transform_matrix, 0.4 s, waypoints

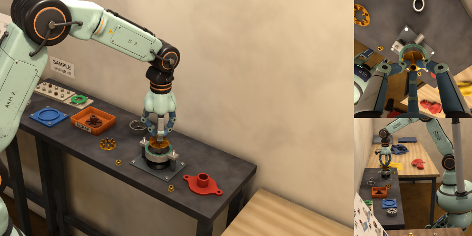R 465 -61 112, 0 0 -100, 39 -92 0, 15, tips 0 -15 146, 13 8 146, -15 9 146. Base. Camera -273 -872 855, 60 60 -53, 73 -68 5
matrix: 0.922 0.388 -0.002 0.465 0.388 -0.922 -0.005 -0.061 -0.004 0.004 -1.000 0.112; gripper: 0.015; thumb: 0.000 -0.015 0.146; index: 0.013 0.008 0.146; middle: -0.015 0.009 0.146
base: 0.000 0.000 0.000

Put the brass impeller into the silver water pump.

matrix: 0.931 0.365 -0.003 0.465 0.365 -0.931 -0.005 -0.061 -0.005 0.004 -1.000 0.104; gripper: 0.001; thumb: 0.000 0.008 0.133; index: -0.013 -0.008 0.126; middle: 0.012 -0.007 0.127
base: -0.001 0.000 0.000
